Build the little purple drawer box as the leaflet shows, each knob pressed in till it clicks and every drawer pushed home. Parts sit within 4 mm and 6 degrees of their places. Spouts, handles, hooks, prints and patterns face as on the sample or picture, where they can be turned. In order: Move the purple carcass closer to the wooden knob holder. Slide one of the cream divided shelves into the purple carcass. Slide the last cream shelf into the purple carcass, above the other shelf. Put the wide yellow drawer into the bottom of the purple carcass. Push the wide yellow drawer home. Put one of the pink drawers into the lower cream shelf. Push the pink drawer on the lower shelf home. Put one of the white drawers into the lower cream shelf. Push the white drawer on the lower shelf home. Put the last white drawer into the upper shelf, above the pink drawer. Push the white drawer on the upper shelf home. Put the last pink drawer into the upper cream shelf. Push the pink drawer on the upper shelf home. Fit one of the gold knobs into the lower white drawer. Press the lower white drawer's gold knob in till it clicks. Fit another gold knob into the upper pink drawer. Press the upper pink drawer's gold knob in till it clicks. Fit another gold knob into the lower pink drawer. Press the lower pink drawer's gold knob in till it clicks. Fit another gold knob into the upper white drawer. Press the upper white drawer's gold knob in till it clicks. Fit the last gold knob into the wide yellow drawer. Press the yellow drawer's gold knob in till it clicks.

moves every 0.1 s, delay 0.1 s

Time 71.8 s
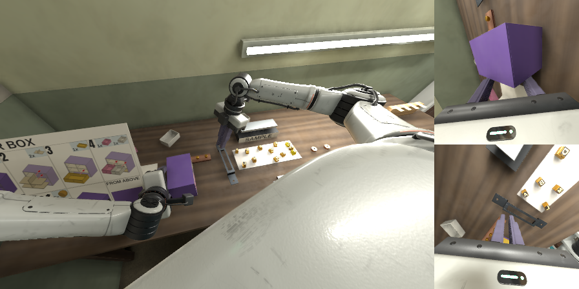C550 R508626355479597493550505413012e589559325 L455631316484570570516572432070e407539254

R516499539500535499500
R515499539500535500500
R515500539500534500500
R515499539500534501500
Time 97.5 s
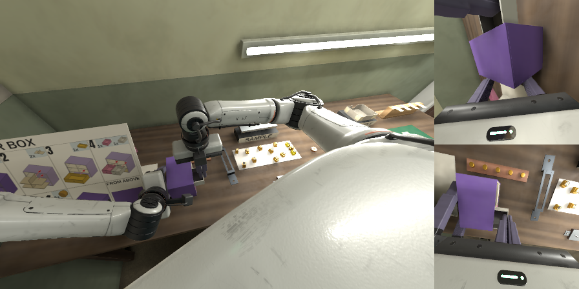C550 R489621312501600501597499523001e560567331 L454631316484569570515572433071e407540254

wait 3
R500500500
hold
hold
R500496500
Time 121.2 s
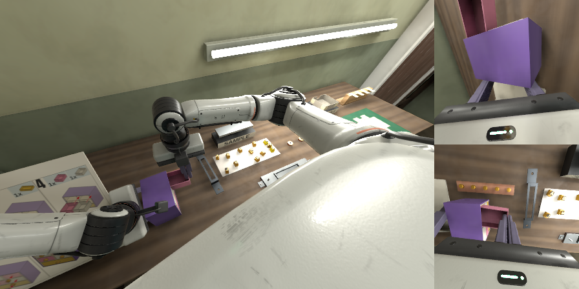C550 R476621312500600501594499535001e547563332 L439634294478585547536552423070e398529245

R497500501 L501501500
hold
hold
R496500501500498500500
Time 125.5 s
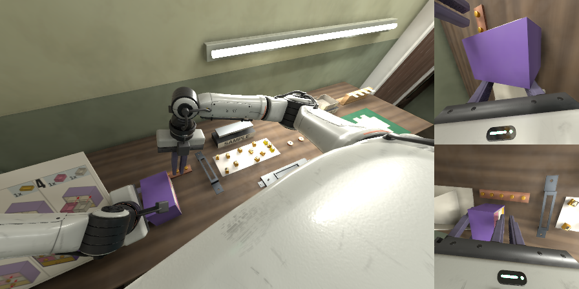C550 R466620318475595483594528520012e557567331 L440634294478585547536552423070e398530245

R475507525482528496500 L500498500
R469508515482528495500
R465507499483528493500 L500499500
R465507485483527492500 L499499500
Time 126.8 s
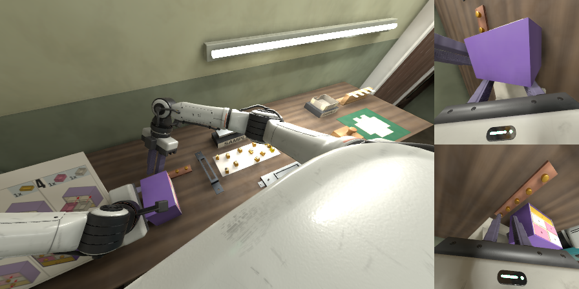C550 R441631317470585458581500441031e534574325 L440633294478585547536552423070e398529245

R500504500500501500500
R500509499
R501514500
R500516500
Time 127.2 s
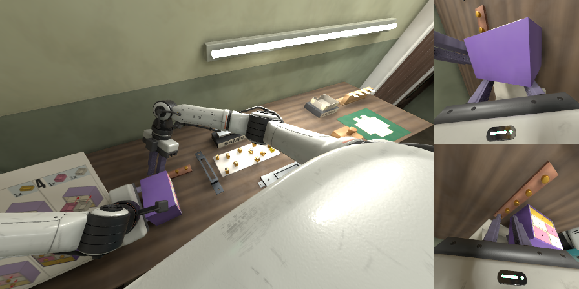C550 R442634317469585458581500441031e534575324 L440633294478585547536552423070e398529245

R500513500
R500507500
R500503500
hold
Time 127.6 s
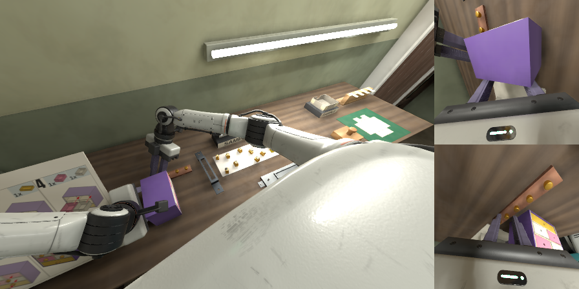C550 R442638317469585458581500441031e534577323 L440633294478585547536552423070e398529245

hold
R499499500500500500468
hold
R500500500
hold
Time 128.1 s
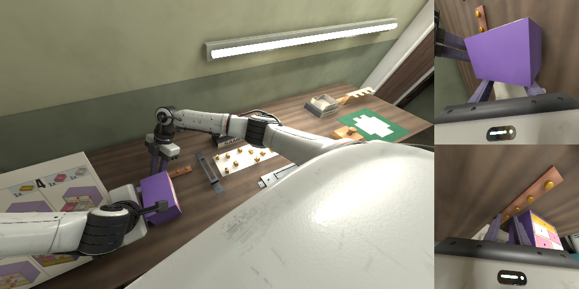C550 R442638317469585458581500441013e534577323 L440633294478585547536552423070e398529245

hold
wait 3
R500497500
R500492500500501500500
R502484502497506498500
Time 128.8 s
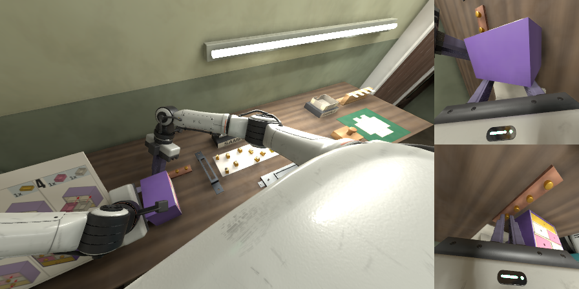C550 R442637317469585458580500441012e535576324 L440633294478585547536552423070e398529245

R505480504493513496500
R508485506490520493500
R509493507487525491500e515505501
R510498509486528491500e517508500
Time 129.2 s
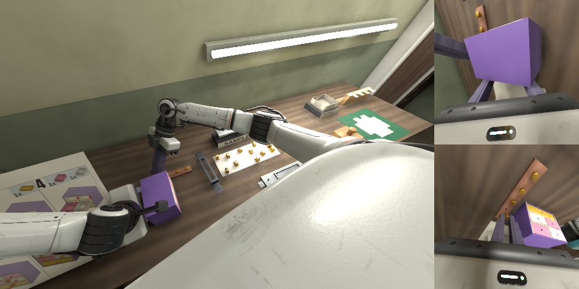C550 R444630319466583456563486424012e540576325 L440633294478585547536552423070e398529245

R510499509486528491500
R510499509486528491500
R510499509486528490500
R510499508485528490500
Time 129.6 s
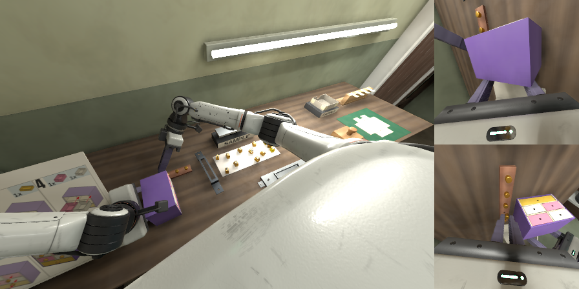C550 R449630323458579455522461411012e548578325 L440633294478585547536552423070e398529245

R510499508485528491500
R510500507485527491500
R511499506485527490500
R512499503484527490500
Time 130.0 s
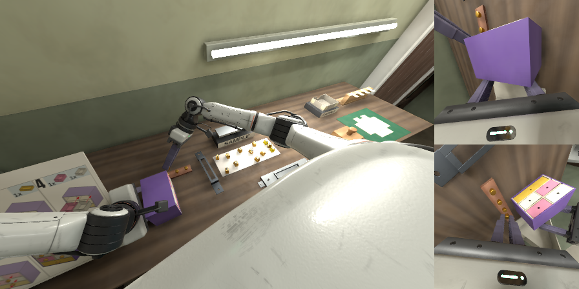C550 R453629326450575457478441422012e557580325 L440633294478585547536552423070e398529245

R513499501483526491500
R513499499481526492500
R512499498481525491500
R512499497480524491500
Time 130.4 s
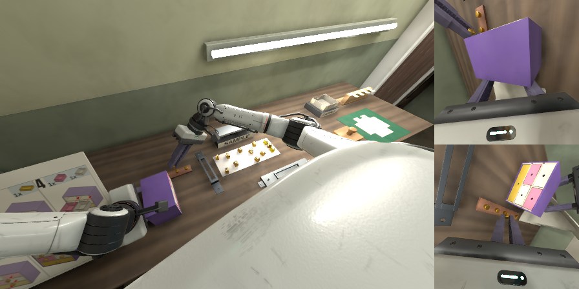C550 R459629326443571459444430456012e567581323 L440633294478585547536552423070e398529245

R512499495479524491500
R511498493478523492500
R509498491478522492500
R508499490477522491500
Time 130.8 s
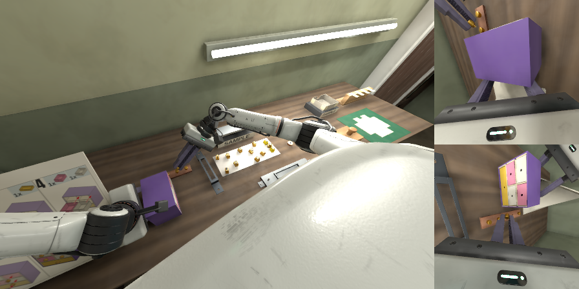C550 R464628324437566459427432504012e576581321 L440633294478585547536552423070e398529245

R508499489477522491500
R508498489477521491500
R507498489476521492500
R507499488476521492500
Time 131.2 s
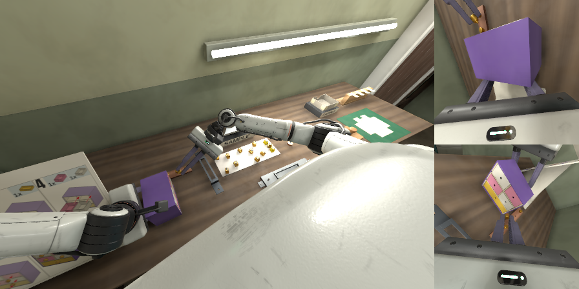C550 R467627319431560459428452550012e584581318 L440633294478585547536552423070e398529245

R507499488476521492500
R507500488476521492500
R505503489478520492500
R500509490483515493500
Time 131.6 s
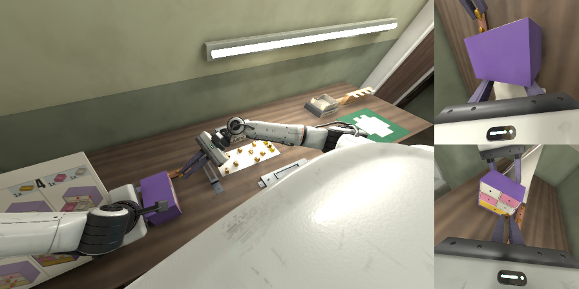C550 R470627314425554462447485583012e592580314 L440633294478585547536552423070e398529245

R495514491489510496500
R493511493494505498500
R493504496
hold
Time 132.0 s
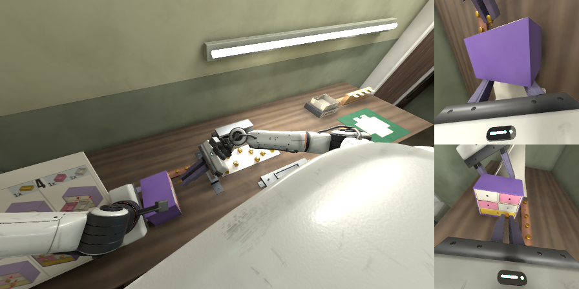C550 R468632310423552464458501591012e591582313 L440633294478585547536552423070e398529245

R499500500501500500500
hold
hold
hold
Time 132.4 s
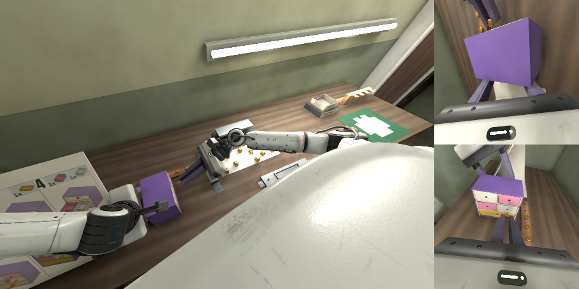C550 R468632310423552464458500591012e590582313 L440633294478585547536552423070e398529245

R498500499
R495499497499501501500
R492499496
R492499496
R494499498
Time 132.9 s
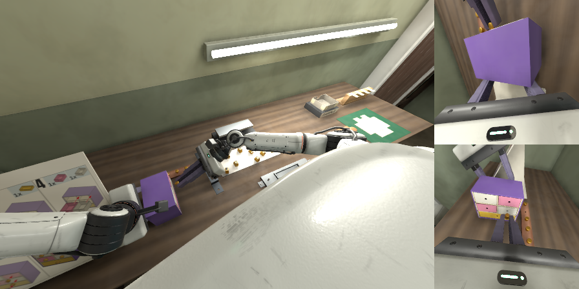C550 R465632309422551464459500591012e589583313 L440633294478585547536552423070e398529245

R496500498
hold
hold
hold
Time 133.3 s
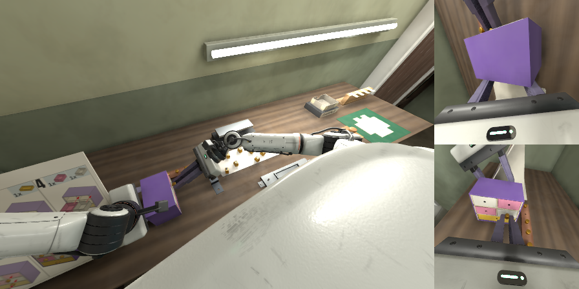C550 R464631308422551464459500591012e588584314 L440633294478585547536552423070e398529245

R500500500500500500510
R500500500500500500509
hold
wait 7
R504500502
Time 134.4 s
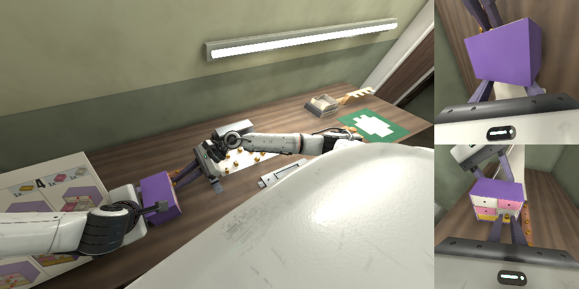C550 R464631308422551464459500591021e588584314 L440633294478585547536552423070e398529245

R507500503
R508499503501499500500
R507499503
hold
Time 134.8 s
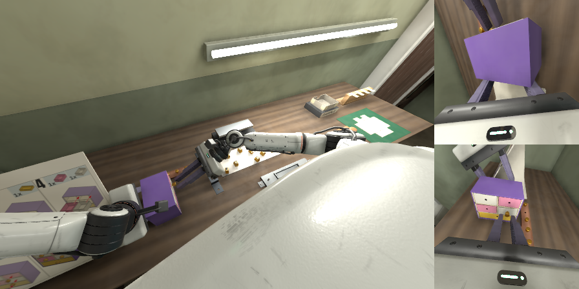C550 R467631309422552464458499591021e590582313 L440633294478585547536552423070e398529245

hold
hold
R500500500500500500479
hold
hold
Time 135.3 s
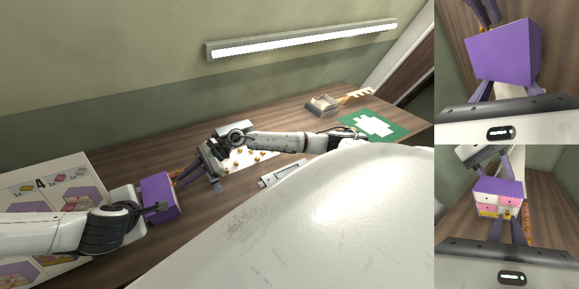C550 R467631310422552464458500591018e590582313 L440633294478585547536552423070e398529245

hold
hold
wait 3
R498500500
R496500498
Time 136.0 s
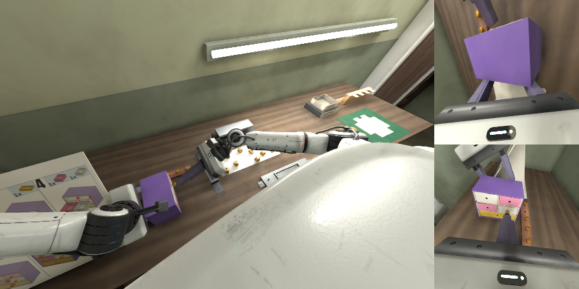C550 R467631310422552464458500591000e590582313 L440633294478585547536552423070e398529245

R493500496
R490500495
R489500495
R488499494
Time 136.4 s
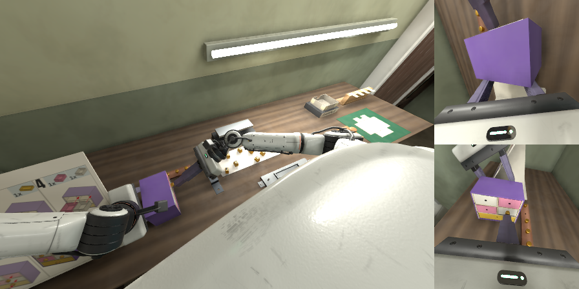C550 R464632309423552464458499591000e588583314 L439633294477585547537552423070e398529245

R488499493
R489499493
R491498493
hold
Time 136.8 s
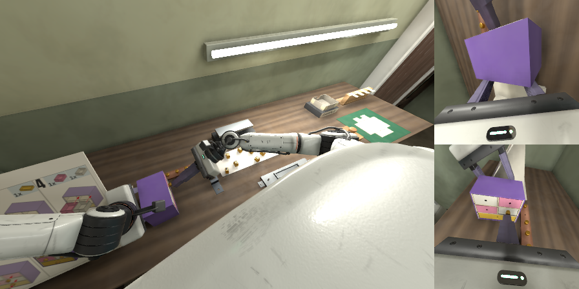C550 R462632308423553465458499591000e586584314 L437633294477585547538552424070e397529244

hold
R495498495
R499498497
R505498500
R509499502
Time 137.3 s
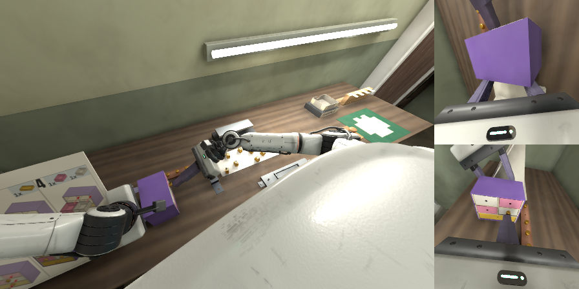C550 R464631308423552464458499591000e588583314 L439633294478585547537552423070e397529245

R509500503
R508500504
hold
hold
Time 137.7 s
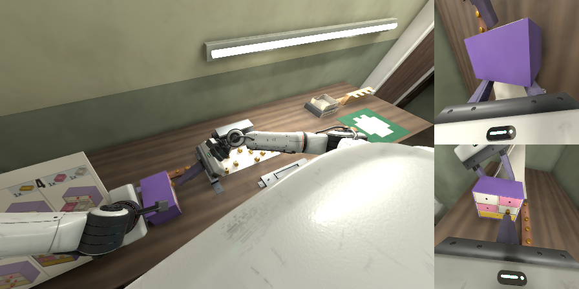C550 R467631310422552464458500591000e590582313 L440633294478585547536552423070e398529245

hold
R505497503500500499500
R510494506501500496500
R509494510506500486500e495485513
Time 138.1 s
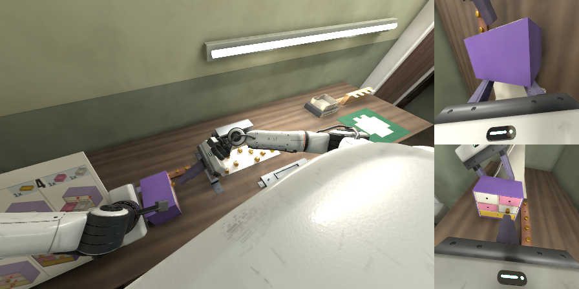C550 R469630311424554464458500591000e592580314 L440633294478585547536552423070e398529245

R506497513511499475500
R502500515513500470500 L500499500
R501501516514501469532 L500498500
R501500516515501469500 L500497500
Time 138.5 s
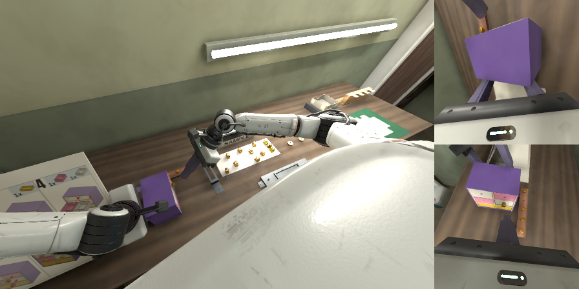C550 R471629317454586477458501591000e577574325 L440633294478585547536552423070e398529245

R501499516515500468500 L500496500
R502498515514500468500 L500496500
R502497515514500468500 L500497500
R503496515515500469500
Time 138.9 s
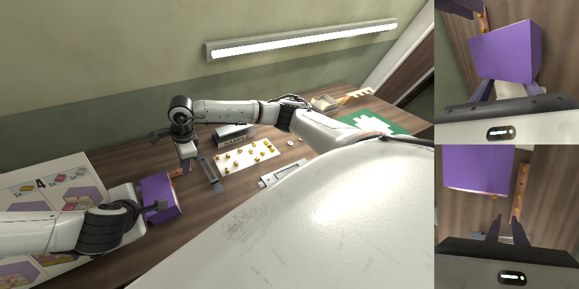C550 R471629324500600498459502591032e546567331 L440631294478585547536552423070e398528245

R502495514515500469500
R502497513514500470500e432475483
R501501512513500473500e438473478
R501506508508500484500e460485482
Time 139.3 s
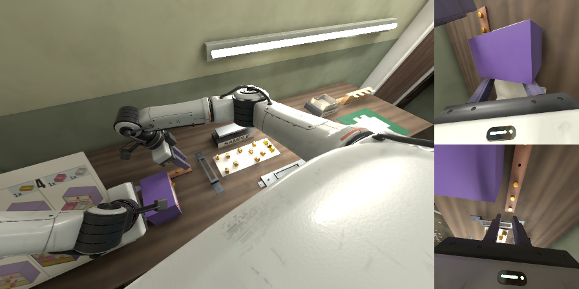C550 R472627330544588519459501591032e516556324 L440631294478585547536552423070e398527245

R500510503503500495500e485493492
R501509501e497497499 L500500500
hold
hold
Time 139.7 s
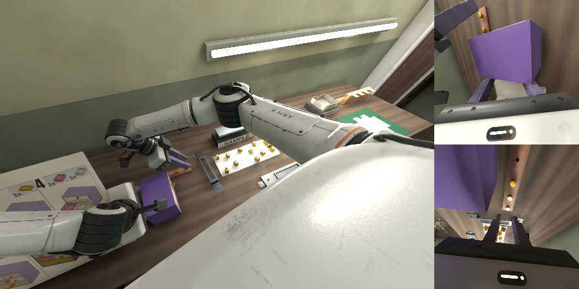C550 R472630331548585521459500591032e512554321 L440631294478585547536552423070e398527245

hold
hold
R499504499
R499509499
R499515499
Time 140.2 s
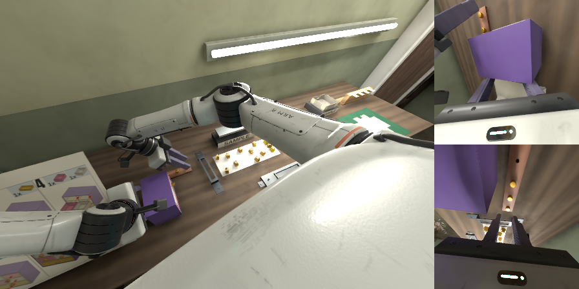C550 R472631331548585521459500591032e512555321 L440631294478585547536552423070e398527245

R499518499
R499513500
R500507500
hold
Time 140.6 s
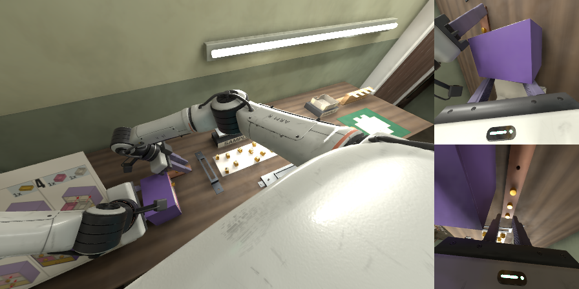C550 R471637331548585521459500591032e511558319 L440631294478585547536552423070e398527245

R500501500
R500500500500500500468
hold
hold
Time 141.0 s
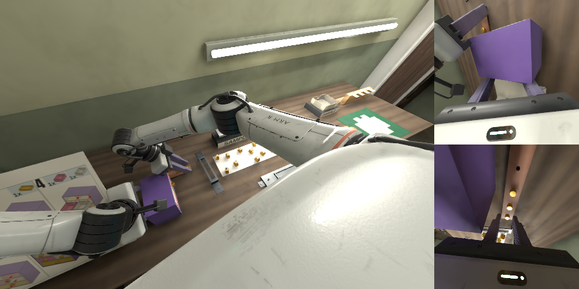C550 R472638331548585521459500591026e511558319 L440631294478585547536552423070e398527245

hold
hold
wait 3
R500497500
R500492499499500501500
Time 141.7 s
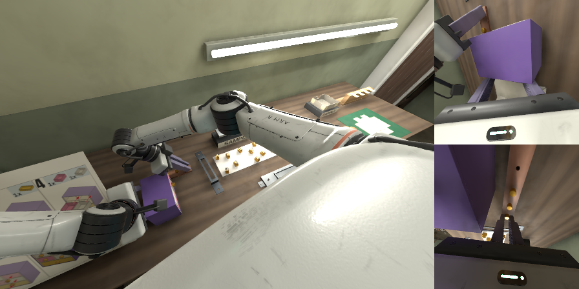C550 R472638331548585521459500591012e511558320 L440631294478585547536552423070e398527244

R500484497496500507500
R500478494493500514500
R500483490489500522500
R500491486486501528500
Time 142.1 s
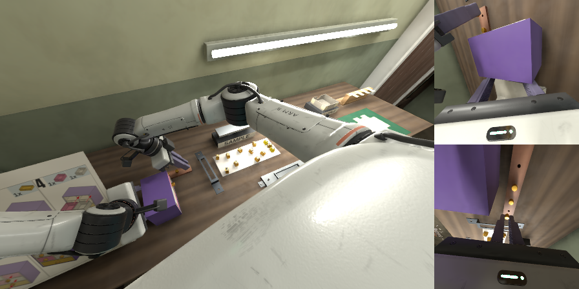C550 R471630329533593515459500591012e526554329 L440631294478585547536552423070e398527244

R500495484485501530500
R499494484485500531500
R499492484485499531500
R499490484485499531500
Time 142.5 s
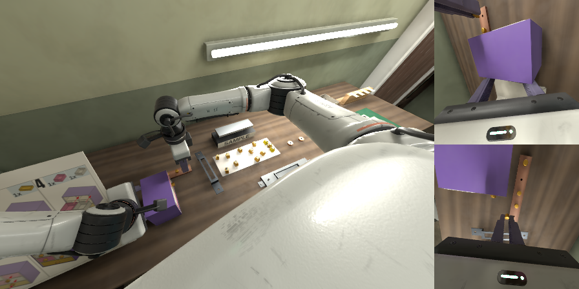C550 R471627322487599494459501591012e558558334 L440631294478585547536552423070e398527244

R499489484485500531500
R500488485485500531500
R500487485485499531500
R500488486486500530500
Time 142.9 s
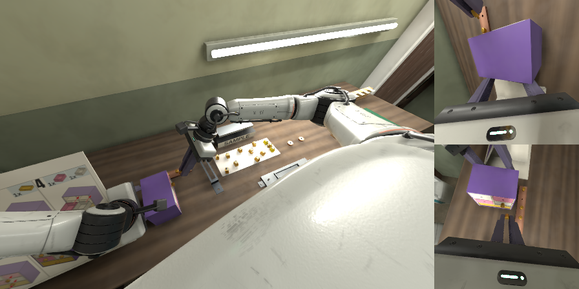C550 R471622315444578473457501591012e586564325 L440631294478585547536552423070e398527244

R496499489490501523500
R492509492494501515500
R491508494497500508500
R493503496
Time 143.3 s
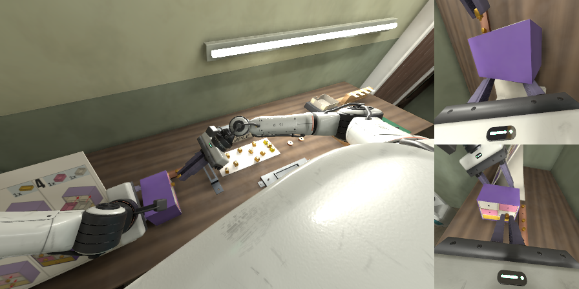C550 R469622310423554464458501591012e593570319 L440631294478585547536552423070e398527244

R496500497
hold
hold
hold
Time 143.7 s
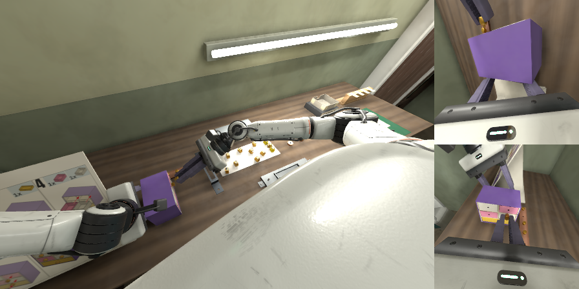C550 R468623309423553464458500591012e592571320 L440631294478585547536552423070e398527245

hold
R497500499
R494500498
R491500497
R491500497
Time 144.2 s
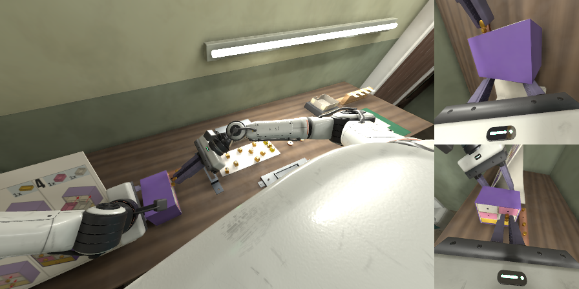C550 R465623309423553464458500591012e590572320 L440631294478585547536552423070e398527245

R493500497
R496499498
hold
R499500499500499501500
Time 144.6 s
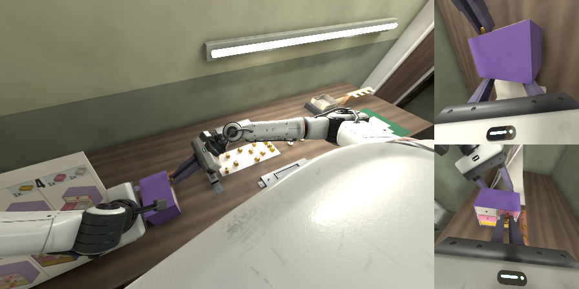C550 R463622308423553464458500591012e588572321 L439631294478585547536552423070e398527244

R499500499
R499500499500500500500
hold
hold
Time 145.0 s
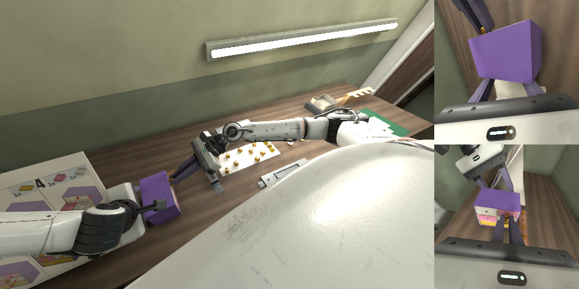C550 R463623308423553464458500591012e588572321 L439631294478585547536552423070e398527244

R498500499
R497500499
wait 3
R497500498
R496500497
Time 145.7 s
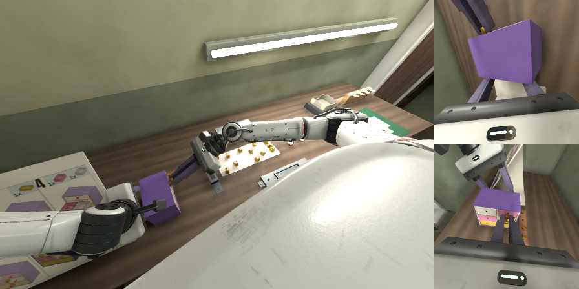C550 R463623308423553464458500591012e588572321 L439631294478585547537552423070e397527244

hold
hold
hold
R496500497
R495500496
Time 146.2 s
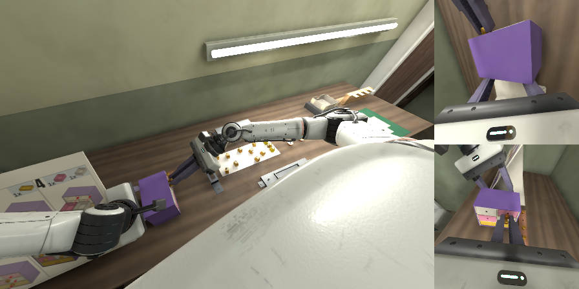C550 R463623308423553464458500591012e587572321 L439631294478585547537552423070e397527244

R495500496
hold
hold
R494500496
R493500495
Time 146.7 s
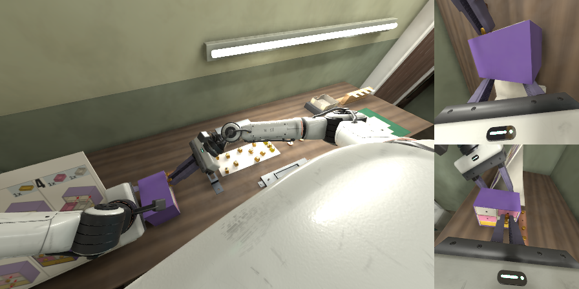C550 R462623308423553465458500591012e587573321 L438631294477585547537552423070e397527244

R493500495
hold
hold
R497500496
R500500497
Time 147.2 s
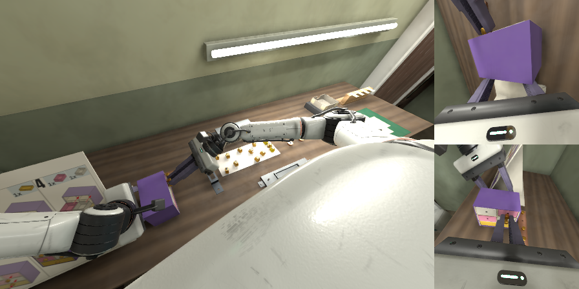C550 R462623308423553465458500591012e587573322 L438631294477585547537552423070e397527244

R504499499
R507499501
R509500504
R511500505
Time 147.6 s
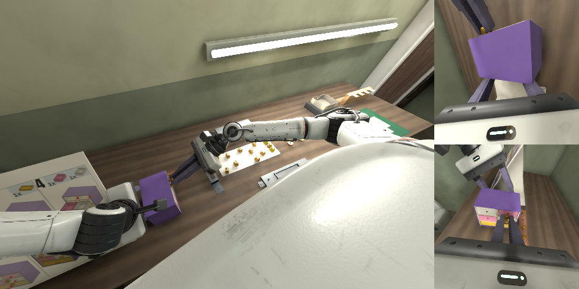C550 R465622308423553464458500591012e589572320 L440631294478585547536552423070e398527245

R510500505
R506501503
R503501502
hold
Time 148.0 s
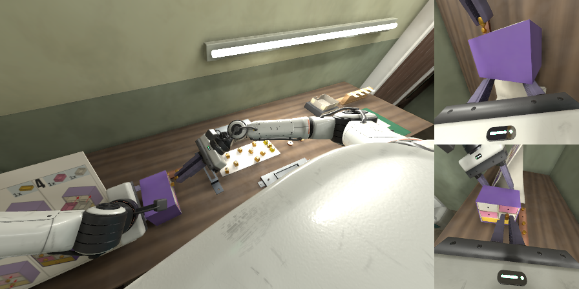C550 R468622310423553464458500591012e592571320 L440631294478585547536552423070e398527245

hold
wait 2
R497499499
R493499497501499499500
R490500496501498499500
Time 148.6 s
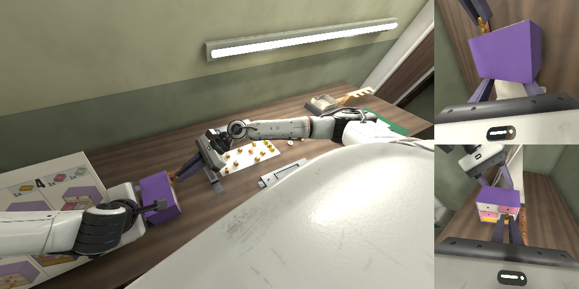C550 R466622309424553464457499590012e590571320 L440631294478585547536552423070e398527245

R490500496
R492500497500500499500
R495500498
hold
